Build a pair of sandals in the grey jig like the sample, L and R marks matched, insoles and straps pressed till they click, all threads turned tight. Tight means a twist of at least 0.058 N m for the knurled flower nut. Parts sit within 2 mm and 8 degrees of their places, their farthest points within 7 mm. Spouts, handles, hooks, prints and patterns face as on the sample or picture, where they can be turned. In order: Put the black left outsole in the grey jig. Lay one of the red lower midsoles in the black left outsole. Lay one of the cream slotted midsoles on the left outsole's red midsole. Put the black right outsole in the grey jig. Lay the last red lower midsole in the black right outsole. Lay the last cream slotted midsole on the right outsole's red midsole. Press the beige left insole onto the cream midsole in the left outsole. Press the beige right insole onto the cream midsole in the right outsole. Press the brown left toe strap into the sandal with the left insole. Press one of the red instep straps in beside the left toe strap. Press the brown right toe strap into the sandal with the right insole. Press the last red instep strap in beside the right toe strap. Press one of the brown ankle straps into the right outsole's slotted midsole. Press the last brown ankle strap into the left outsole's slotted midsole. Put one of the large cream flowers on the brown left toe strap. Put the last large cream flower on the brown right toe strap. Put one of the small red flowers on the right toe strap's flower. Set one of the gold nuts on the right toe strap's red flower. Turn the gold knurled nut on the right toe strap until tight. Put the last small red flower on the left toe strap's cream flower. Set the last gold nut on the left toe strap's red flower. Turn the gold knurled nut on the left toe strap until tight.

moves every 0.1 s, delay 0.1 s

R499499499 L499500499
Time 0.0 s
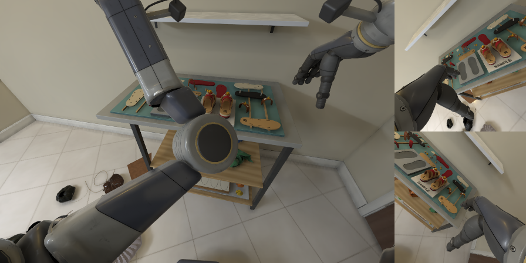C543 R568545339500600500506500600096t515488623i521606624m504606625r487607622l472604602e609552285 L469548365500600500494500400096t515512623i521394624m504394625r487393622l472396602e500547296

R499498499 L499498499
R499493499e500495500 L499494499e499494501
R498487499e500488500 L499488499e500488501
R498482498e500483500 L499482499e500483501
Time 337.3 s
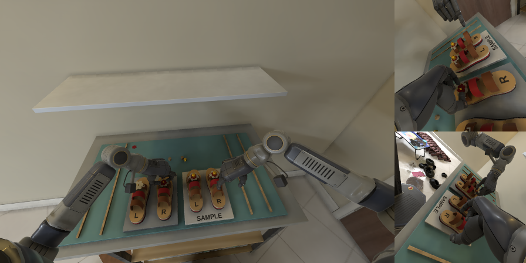C543 R528631321500600501401500489043t515507625i515587625m507543574r490540566l478539559e611584277 L463645333500600501406500467010t517471607i517435609m506457574r490459566l479461560e398615265

Lt500499499m500500498r500500498l500500498
Lm500500497r500500497
Li500502499l500500498
hold
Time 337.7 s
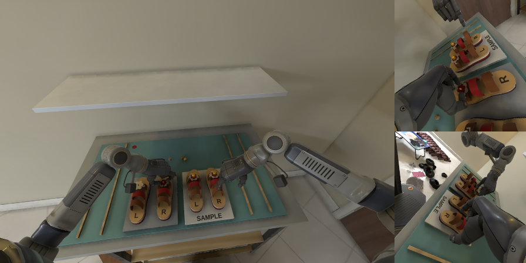C543 R528631321500600501401500489043t515507625i515587625m507543574r490540566l478539559e611584277 L463645333500600501406500467010t517471607i518436608m506457572r490459564l479461558e398615265

hold
L500500499500503500500m500500499
L500500499500506500500
L500500499500505500500
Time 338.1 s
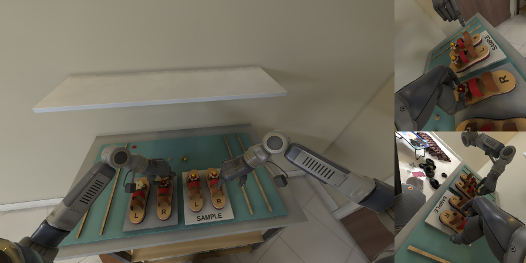C543 R528631321500600501401500489043t515507625i515587625m507543574r490540566l478539559e611584277 L463645333500600501405500468010t517471607i518436608m506457571r490459563l478461557e398615265

hold
Lt500499500i500501500
Lt500501500i500499500
Lt500503500i500498500
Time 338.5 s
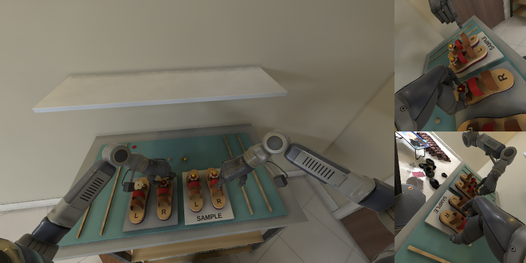C543 R528631321500600501401500489043t515507625i515587625m507543574r490540566l478539559e611584277 L463645333500600500404500473010t517471607i518436608m506457570r490459563l478461557e397614266

Li500497500
hold
hold
hold
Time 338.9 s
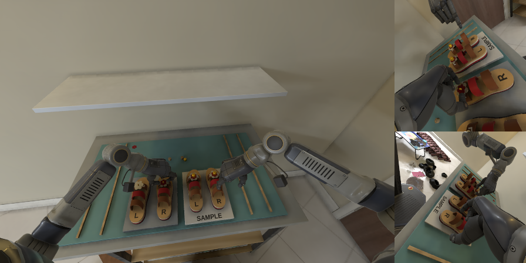C543 R528631321500600501401500489043t515507625i515587625m507543574r490540566l478539559e611584277 L463645333500600500404500473014t517474607i518433608m506457570r490459563l478461557e397614266

Li499499500
hold
L499500499499500501500
hold
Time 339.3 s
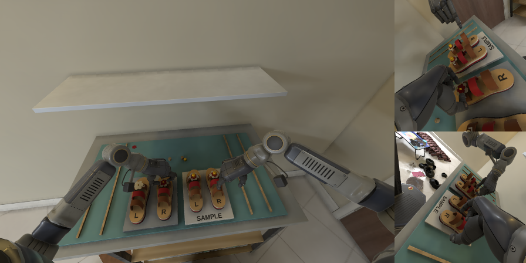C543 R528631321500600501401500489043t515507625i515587625m507543574r490540566l478539559e611584277 L463645333500600500404500473015t517474607i517433608m506457570r490459563l478461557e397614266

L500500500500497500500
L500500500500495500500
L500500499500494500500
L500499499500494500500
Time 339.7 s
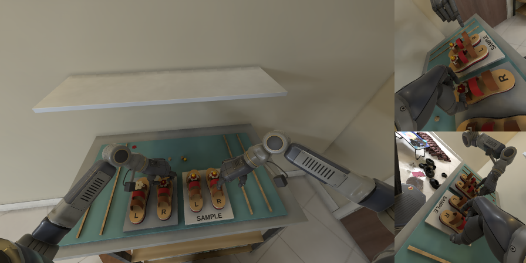C543 R528631321500600501401500489043t515507625i515587625m507543574r490540566l478539559e611584277 L463645333500600500405499469015t517474607i517432607m506457570r490459563l478461557e398614266

Li500500501
L500498499m500500501r500500501
L500496499m500500502r500500502l500500502
L500495499m500500503
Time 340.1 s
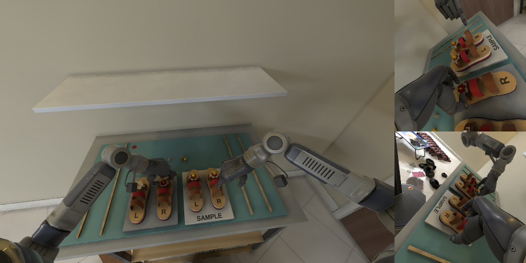C543 R528631321500600501401500489043t515507625i515587625m507543574r490540566l478539559e611584277 L463645333500600499407499464015t517474607i517432608m506457570r490460563l478461557e398615265

Lt500499500r500500502
Li500500499m500500502l501500501
hold
hold
L500501498501498500500
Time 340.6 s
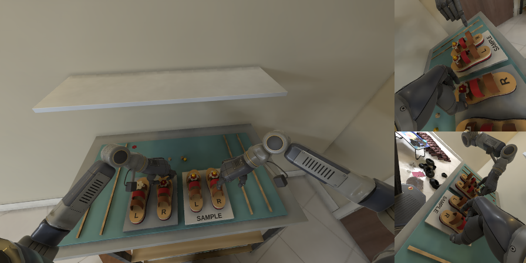C543 R528631321500600501401500489043t515507625i515587625m507543574r490540566l478539559e611584277 L463644333500600499407499464014t517474607i517432608m506457574r490460566l479461559e398615265

L500502498501497500500
L500502498
L500502498500499500500
hold
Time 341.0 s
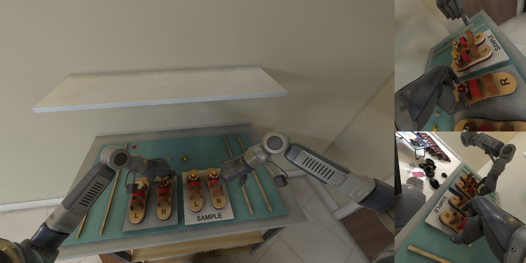C543 R528631321500600501401500489043t515507625i515587625m507543574r490540566l478539559e611584277 L463645333500600500408500462014t517474607i517432608m506457574r490460566l479461559e398616264

hold
Lt500496499i500504500
Li500505500
Lt500496500
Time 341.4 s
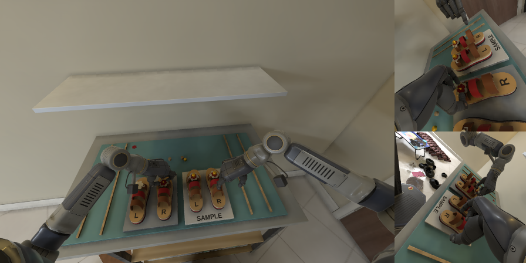C543 R528631321500600501401500489043t515507625i515587625m507543574r490540566l478539559e611584277 L463645332500600500408500461011t517472606i517434608m506457574r490460566l479461559e398616263

Lt500502500i500501500
Lt500501500i500502499m500500499r500500499l500500499
Lm500500497r500500497l500500498
Lt500498499m500500497l500500497
Li500503499m500500497r500500497
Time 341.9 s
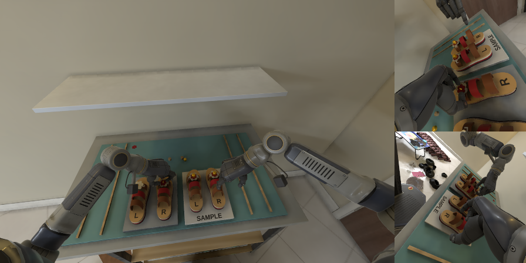C543 R528631321500600501401500489043t515507625i515587625m507543574r490540566l478539559e611584277 L463645332500600500408500461010t517471606i518436608m506457573r490460564l479461558e398616263

Lm500500498r500499498l500499498
Lt500499500m500499498
Lr500499499
hold
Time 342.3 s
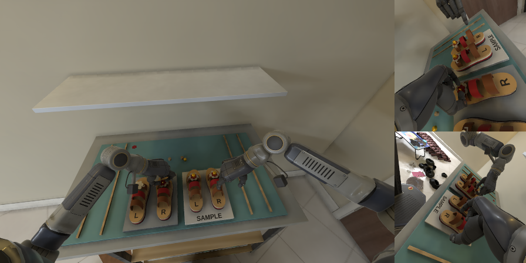C543 R528631321500600501401500489043t515507625i515587625m507543574r490540566l478539559e611584277 L463645332500600500408500461007t517469605i518438607m506457569r490459561l478460555e398616263

Lt500499500i500502499
hold
L499499499
L500498499500501500500i500503500
L500498499500506499500
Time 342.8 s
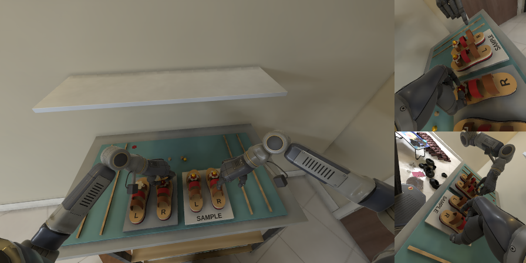C543 R528631321500600501401500489043t515507625i515587625m507543574r490540566l478539559e611584277 L463645332500600500408500461006t517468605i518438607m506456569r490458561l478460555e398616263

L500498499501510499500t500499500
L500499499501507500500i500503499
hold
Lt500499500
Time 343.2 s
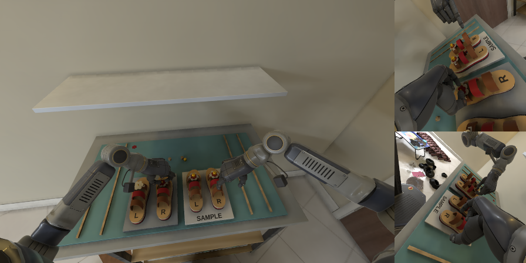C543 R528631321500600501401500489043t515507625i515587625m507543574r490540566l478539559e611584277 L463644333500600501405500470004t517467605i518440608m506456569r490458561l478460555e398615265

Li500502499
Lt500499500
hold
Li500503499
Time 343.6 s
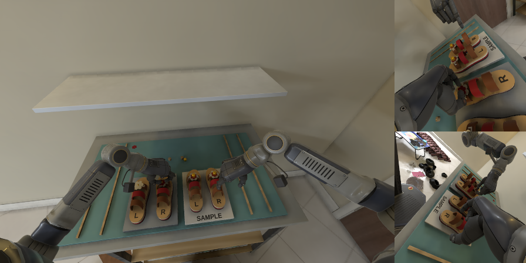C543 R528631321500600501401500489043t515507625i515587625m507543574r490540566l478539559e611584277 L463644333500600501405500470003t517466606i518440607m506456569r490458561l478460555e398615265

hold
hold
Lt500499500
hold
hold
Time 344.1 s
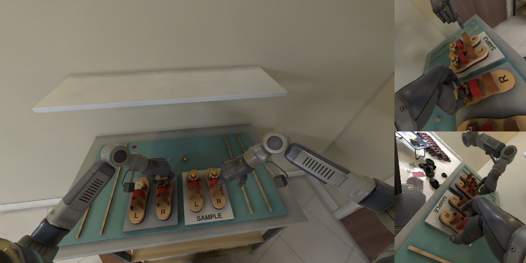C543 R528631321500600501401500489043t515507625i515587625m507543574r490540566l478539559e611584277 L463644333500600501405500470003t517466606i518441608m506456569r490458561l478460555e398615265

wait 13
Lt501499499
hold
hold
Lt500499500
hold
hold
hold
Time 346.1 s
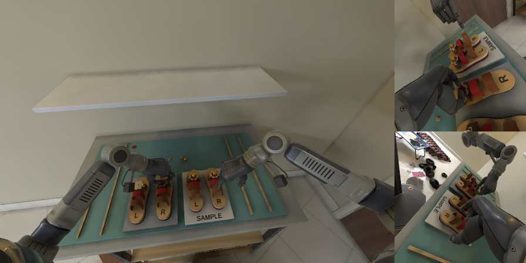C543 R528631321500600501401500489043t515507625i515587625m507543574r490540566l478539559e611584277 L463644333500600501405500470003t518466606i518441608m506456569r490458561l478460555e398615265

hold
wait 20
Li500501500
Lt500499500i500501500
Lt500502500i500499500
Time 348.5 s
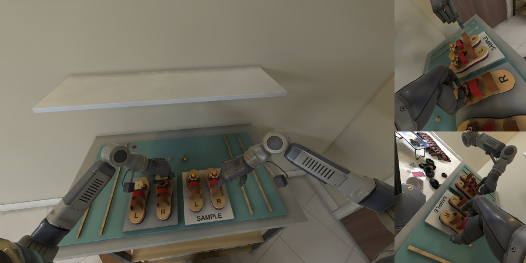C543 R528631321500600501401500489043t515507625i515587625m507543574r490540566l478539559e611584277 L463644333500600501405500470003t518466606i518440608m506456569r490458561l478460555e398615265

Lt500503500i500497499
Lt500505500i500496499
Lt500506500i499494499m500500501r500500501l500500501
Lt500505501i499494500m500500503r500500502l500500502
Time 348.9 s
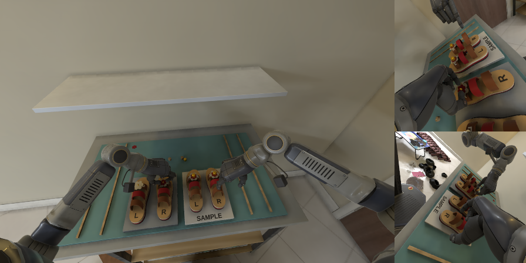C543 R528631321500600501401500489043t515507625i515587625m507543574r490540566l478539559e611584277 L463644333500600501405500470009t518470606i518436607m506456569r490458561l478460555e398615265

Li499497501m500501504
Li500499500m500500504r500500502l500500502
Li500501500r500500502
L500499499
L500497499m500500501r500501501l500501501
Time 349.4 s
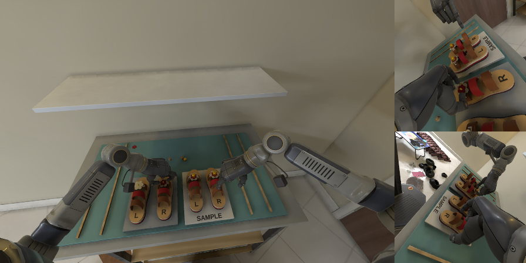C543 R528631321500600501401500489043t515507625i515587625m507543574r490540566l478539559e611584277 L463644333500600501405500470014t518473606i517432608m506456573r490459564l478460558e398615265

L500496499r500501501
hold
Lr500500501l501500501
hold
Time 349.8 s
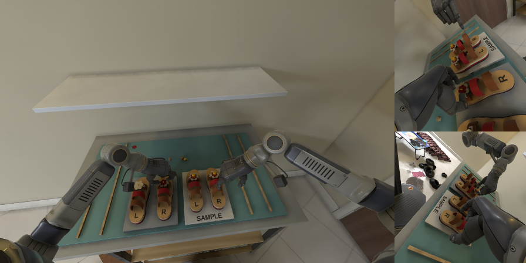C543 R528631321500600501401500489043t515507625i515587625m507543574r490540566l478539559e611584277 L463643333500600501405500470014t518474607i517433608m506456574r490459566l479461559e397614266

L500499499
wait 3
L501496500
L501492501
L503487507500498500500
L506484514500496500500
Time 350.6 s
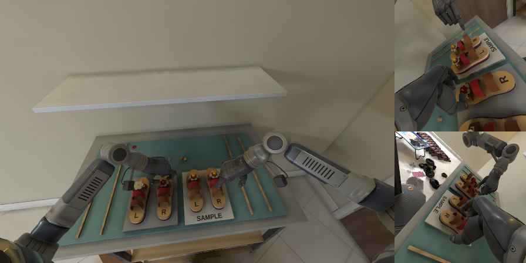C543 R528631321500600501401500489043t515507625i515587625m507543574r490540566l478539559e611584277 L463642333500600501405500470014t518474607i517433608m506456574r490459566l479461560e397614267

L511486523500495500500
L515492531500493500500
L517503536500491500500
L518514539500491500500e514494528
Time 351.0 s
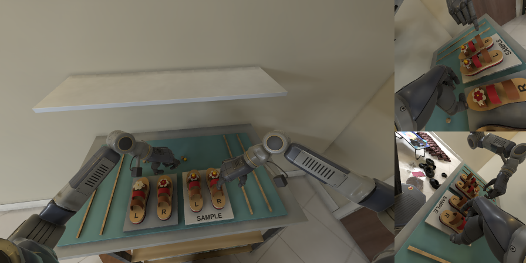C543 R528631321500600501401500489043t515507625i515587625m507543574r490540566l478539559e611584277 L468637343500600500407500463014t518474607i517433608m506456574r490459566l479461560e399610278

L518521539501491500500e517495526
L518523539501490500500e520497524
L517524538501491500500e522497522
L515525535501492500500
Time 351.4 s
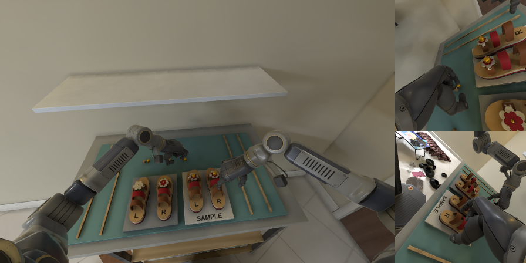C543 R528631321500600501401500489043t515507625i515587625m507543574r490540566l478539559e611584276 L476644360500600500413500450014t518474607i517433608m506456574r490459566l479461560e406607289

L512523528501493500500
L509519520501494500500
L505513511
L502508505
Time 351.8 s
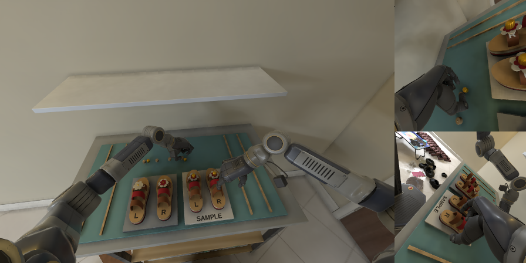C543 R528631321500600501401500489043t515507625i515587625m507543574r490540566l478539559e611584276 L482654373500600500419499442014t518474607i517433608m506456574r490459566l479461560e415607296

hold
hold
L499500499
L499500499500499500500
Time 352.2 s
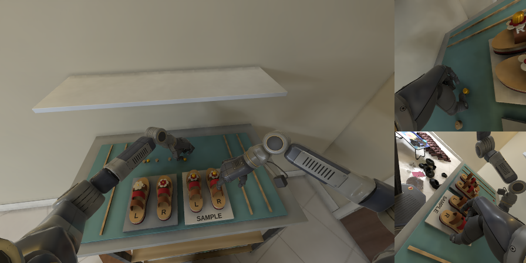C543 R528631321500600501401500489043t515507625i515587625m507543574r490540566l478539559e611584276 L482656374500600500419500441014t518474607i517433608m506456574r490459566l479461560e416607297

hold
hold
hold
L500503498
L500508498
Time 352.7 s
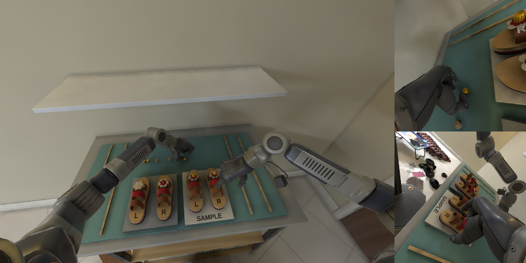C543 R528631321500600501401500489043t515507625i515587625m507543574r490540566l478539559e611584276 L482657374500600500420500440014t518474607i517433608m506456574r490459566l479461560e416607297

L499513498
L499514499
L500510499500501499500
L500506499
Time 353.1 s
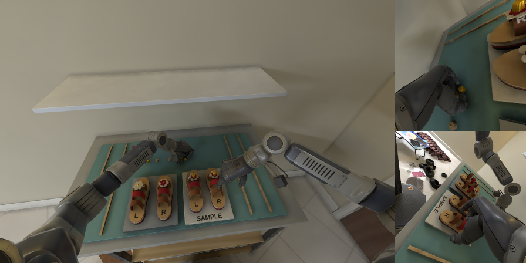C543 R528631321500600501401500489043t515507625i515587625m507543574r490540566l478539559e611584276 L482662374500600500420500441014t518474607i517433608m506456574r490459566l479461560e417609296

L500502499500500500500
L500500499
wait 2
Lt500495500i501505500
hold
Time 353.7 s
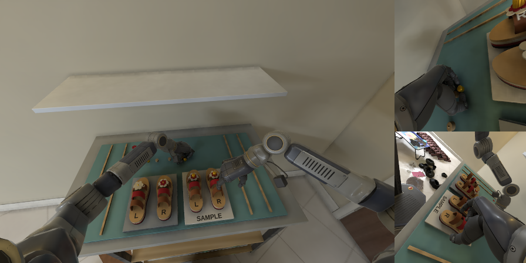C543 R528631321500600501401500489043t515507625i515587625m507543574r490540566l478539559e611584276 L482663374500600500419500441014t518474607i517433608m506456574r490459566l479461560e418609295

Li501505500
Lt500498500i500505500
Li500505500
Lt500498500i500505500
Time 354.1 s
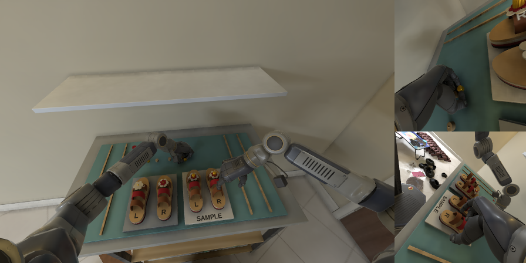C543 R528631321500600501401500489043t515507625i515587625m507543574r490540566l478539559e611584276 L482663374500600500419500441006t518469607i518439608m506456574r490459566l479461560e418609295

Lt500501499i500501499
Lt500498498i500502498m500500498r500500498l500500498
Lt501496497i501503497m500500497r500500497
Lt501495498i501504498m500500497l501500497
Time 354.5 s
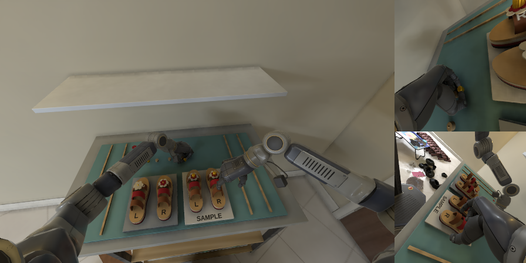C543 R528631321500600501401500489043t515507625i515587625m507543574r490540566l478539559e611584276 L482663374500600500419500441006t517469606i518441608m506456574r490459566l479461559e418609295

Lt500496499i501505499m500500497r500500497
Li501505498m500500497r500500497l501500498
Lm500500497l500500498
Lm500500497r499500497l500500498
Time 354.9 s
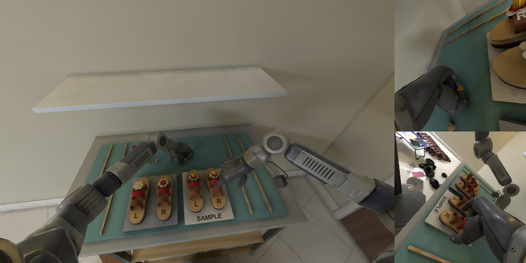C543 R528631321500600501401500489043t515507625i515587625m507543574r490540566l478539559e611584276 L482663374500600500419500441004t518467606i519441608m507456570r491459562l479461556e418609295

hold
Lm500500497r500499497l500499498
hold
L499499499m500500497r500499498l500499498
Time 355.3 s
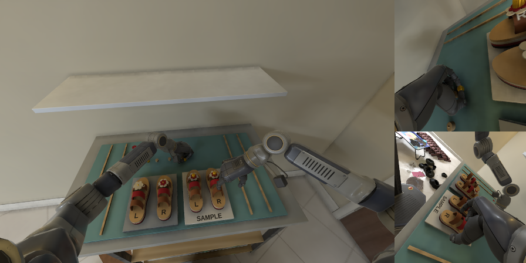C543 R528631321500600501401500489043t515507625i515587625m507543574r490540566l478539559e611584276 L482663374500600500419500441004t518467606i519441608m507456566r490459558l479460553e418609295

L499497499
L499493498
L499487498m500499499r500499499l500499499
L498481494500502500500e492494501
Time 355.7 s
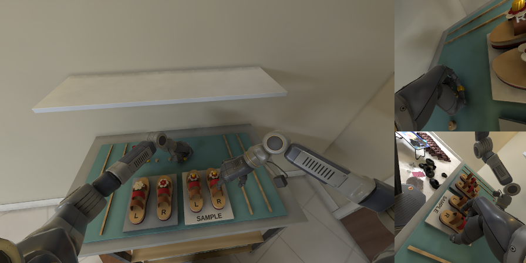C543 R528631321500600501401500489043t515507625i515587625m507543574r490540566l478539559e611584276 L482661374500600500419500441004t518467606i519441608m507456563r490459557l478459552e418609295

L495476488500504500500e487494498
L491473479500507500500e483496493
L487473470500510500500
L484473464500513500500
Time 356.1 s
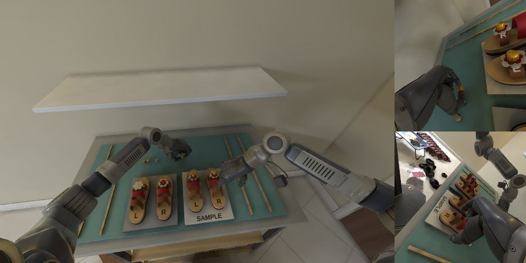C543 R528631321500600500401500489043t515507625i515587625m507543574r490540566l478539559e611584276 L479651367500600500415500447004t518467606i519441608m507455563r490458556l478458551e412607294

L482474460500514500500
L482476459499515500500
L482477458499515500500e481498482
L482482459499514500500e483498481
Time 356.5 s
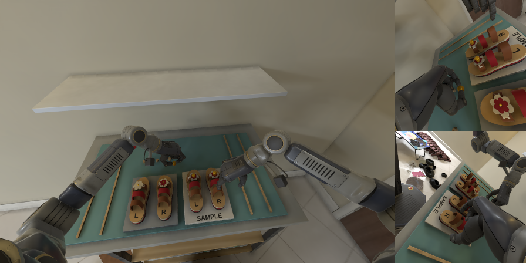C543 R528631321500600501401500489043t515507625i515587625m507543574r490540566l478539559e611584276 L472640351500600501406500466004t518467606i519441608m507455563r490458556l478458551e403608285

L483490461499514500500e487502479
L486500466499512500500e492505480
L489508474499509500500
L493510483499506500500
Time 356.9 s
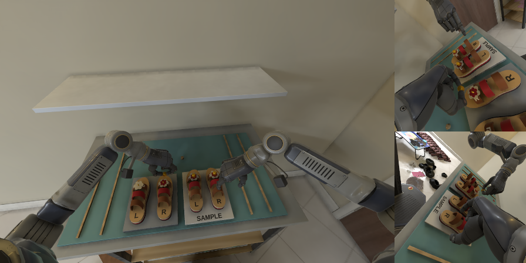C543 R528631321500600501401500489043t515507625i515587625m507543574r490540566l478539559e611584277 L465637336500600501401500484004t518467606i519441608m507455563r490458556l478458551e397609276

L497508491
L499505497500502500500
L500502499500501500500
hold
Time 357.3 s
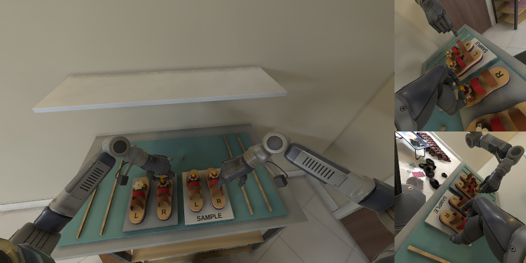C543 R528631321500600500401500489043t515507625i515587625m507543574r490540566l478539559e611584277 L463641333500600500401500488004t518467606i519441608m507455563r490458556l478458551e397612271

L500500499
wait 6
L500500499
L500501500
L501502500
L501502499
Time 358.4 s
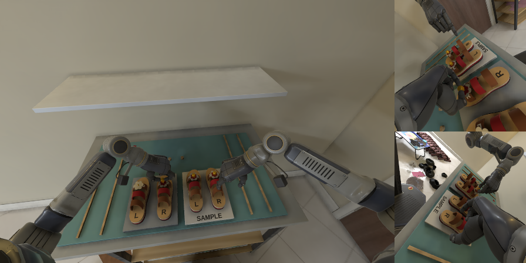C543 R528631321500600501401500489043t515507625i515587625m507543574r490540566l478539559e611584277 L463641333500600500401500488004t518467606i519441608m507455563r490458556l478458551e397612271

L500502499
L500502499
L500504499
L500505499
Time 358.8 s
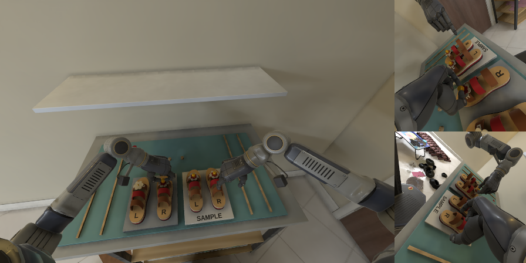C543 R528631321500600501401500489043t515507625i515587625m507543574r490540566l478539559e611584277 L464642333500600500401500488004t518467606i519441608m507455563r490458556l478458551e398612271

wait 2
L500500499
hold
L500500499500501501500t501497498i501506497r499499500
L500499499500508501500t501496498i501507497
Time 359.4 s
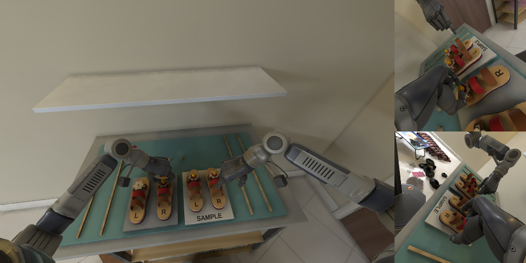C543 R528631321500600501401500489043t515507625i515587625m507543574r490540566l478539559e611584277 L463644333500600500401500488004t518467606i519441608m507455563r490458556l478458551e398613271

L500499499500518500500
L501500498500534500500
L501500498500548500500t500497498i501505497e506474545
L501500498500554500500t500499499i500502499
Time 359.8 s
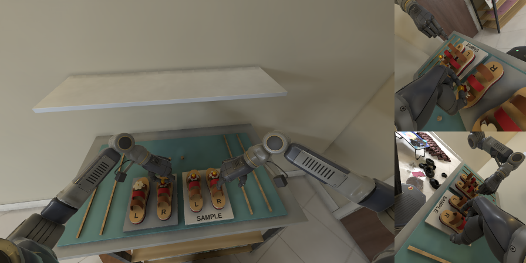C543 R528631321500600501401500489043t515507625i515587625m507543574r490540566l478539559e611584277 L464644333500600500401500516004t519467606i519441608m507455563r490457556l478458551e398609278

L501500498500550500500t500501500i500499500
L500499498500524500500t500503500i500498500
L500499499500494500500i500498500e497500497
L499500499501468500500
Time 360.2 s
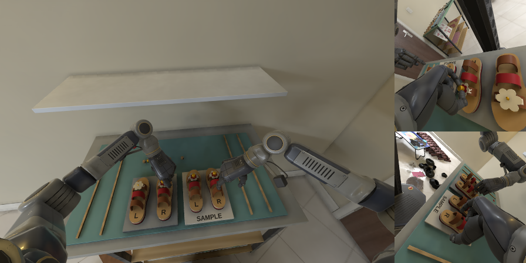C543 R528631321500600500401500489043t515507625i515587625m507543574r490540566l478539559e611584276 L464644332500600500430500571007t519469606i518439608m507455563r490457556l478458551e403600293

L498500500501452500500i500498500m500500501r500501501l500500501
L498499500500445499500t499499500m500501505r500502503l501502503e487526452
L498499500500444500500m500501506r500501503l501503504
L499500499500444500500m500500506r500501506l501503504
